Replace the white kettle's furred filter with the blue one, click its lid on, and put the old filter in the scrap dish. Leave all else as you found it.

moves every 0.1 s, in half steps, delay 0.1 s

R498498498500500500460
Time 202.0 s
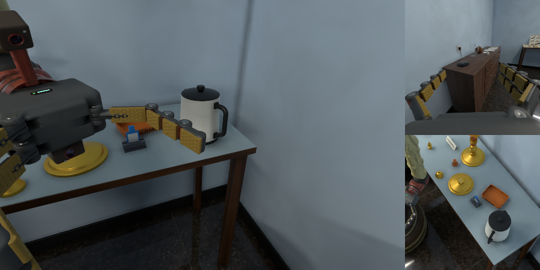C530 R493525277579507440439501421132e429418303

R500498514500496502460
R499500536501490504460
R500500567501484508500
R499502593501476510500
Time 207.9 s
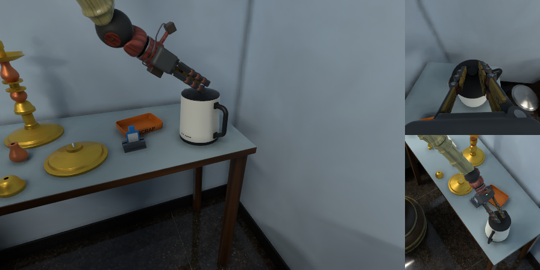C530 R500547415571556543552500414025e424428321

hold
hold
hold
R500492498
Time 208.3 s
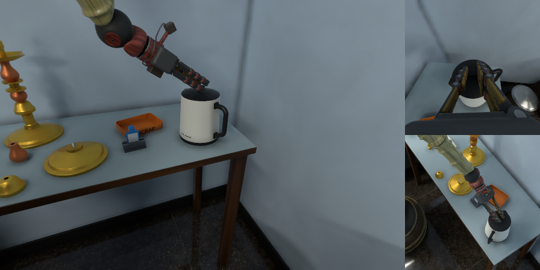C530 R500547415571556543552500415024e424428321

R500484498
R500472498
R500456500
R493460509
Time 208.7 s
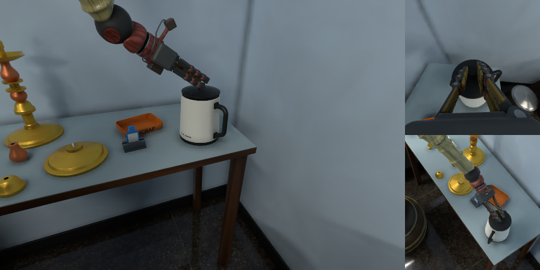C530 R500542415571556543552500414024e424425320

R482466528
R473478545
R468488552
R471494544
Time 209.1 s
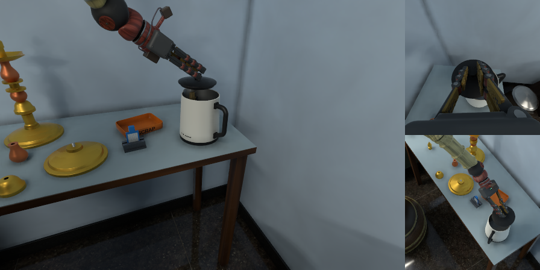C530 R496538421571556542552499414024e421424321

R478494529
R490492515
R497494504
hold
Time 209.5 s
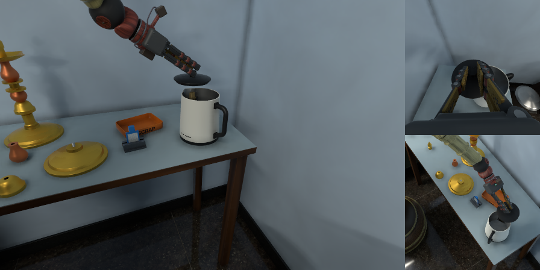C530 R493538428571556542552500414024e419427325

hold
hold
hold
R485498518500498500500
R472500542500494500500
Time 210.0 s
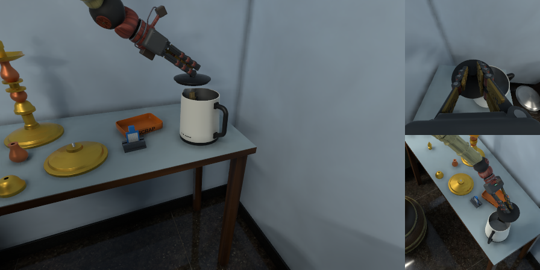C530 R493538428571556543552500414024e419427325

R453502572500488500500
R445508587502484500500
R445528587502482500500
R455554572502482500500
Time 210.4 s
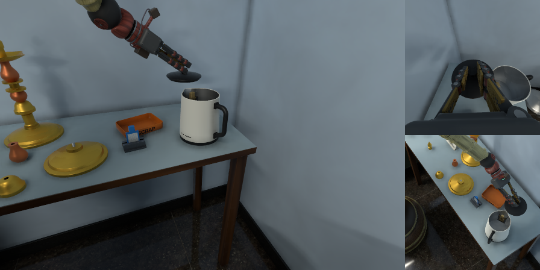C530 R482541445567556549559499420024e414435332

R471586544502480500500
R487606518502480500500
R498616500502482500500
R501614494502484500500
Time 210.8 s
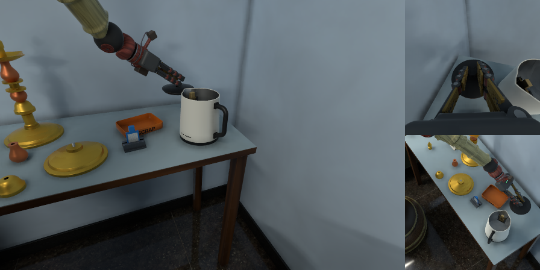C530 R478561452560556557569500427024e416450337

R499600494502486500500e520588517
R499586494502488500500e516576514
R501560496502492500500
R503546492
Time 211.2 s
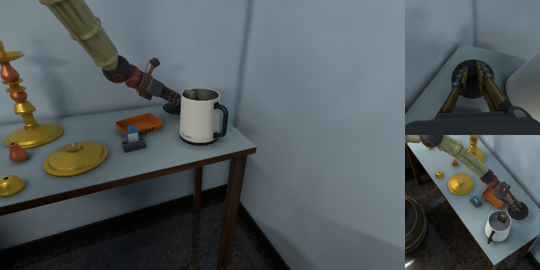C530 R477579452555556562574500433024e419464339

R503528494500498500500
R501524494500498500518
R501514494
R501504496500500500500
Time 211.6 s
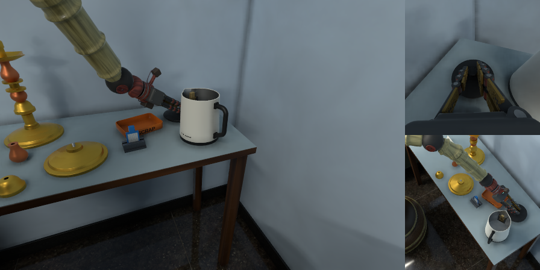C530 R478585452555556563575500434025e419468339

hold
R501498496
hold
hold
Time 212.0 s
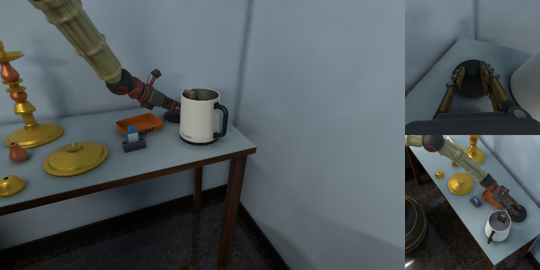C530 R478585452555556562575500434042e419469339

hold
R494476489
R488456482500498500500
R486442482498494502500
R490446484491490505488
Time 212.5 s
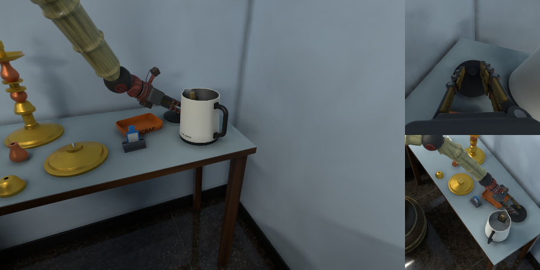C530 R476580450554556563576500435042e419461338

R495444491485482506500
R499438496482474510500
R501430496482468510500
R501422496484464510500
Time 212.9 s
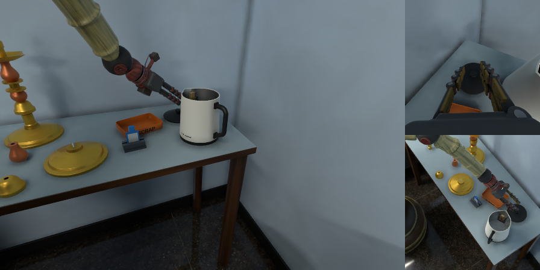C530 R475569449543564564584498446037e422448333

R501422494484462510500
R503426490486462510500
R508432487489460508500
R511440479491460509500
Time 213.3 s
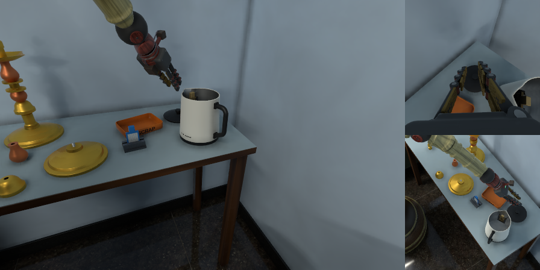C530 R475556449525572565594498466030e426440328

R518446474493460509500
R523454469495460509500
R532462462497458508500
R537470457497458508500
